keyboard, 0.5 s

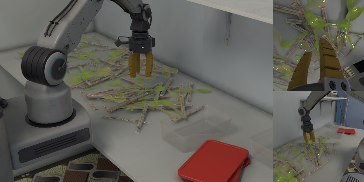R -8 677 1640, -4 100 -6, 21 -5 -98, 45. Camera 768, -1 41 91, 100 3 0

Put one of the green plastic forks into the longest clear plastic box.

> d1 f32 k3 q1 j2 x1
